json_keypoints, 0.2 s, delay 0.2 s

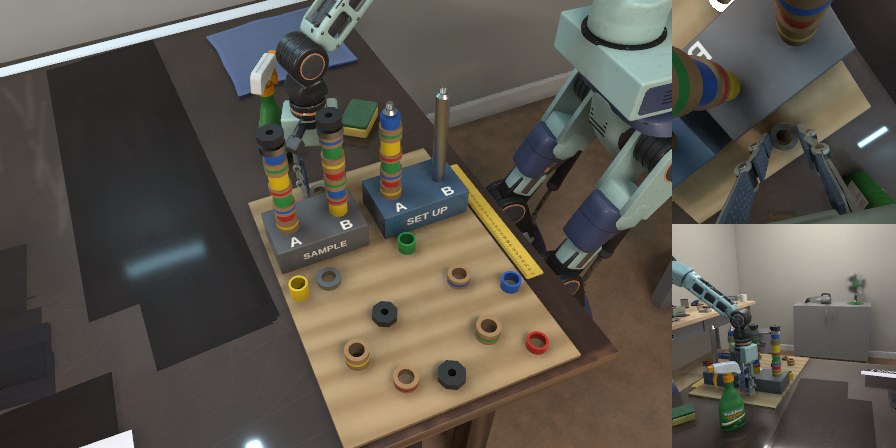R 644 25 45, 0 1 -100, 96 -28 0, 42. Camera 767 851 834, -12 -67 -74, -96 26 -8
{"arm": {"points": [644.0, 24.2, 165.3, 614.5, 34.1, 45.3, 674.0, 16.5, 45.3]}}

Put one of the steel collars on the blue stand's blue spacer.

{"arm": {"points": [629.7, 22.2, 262.9, 605.6, 37.9, 143.1, 653.3, 7.9, 142.8]}}
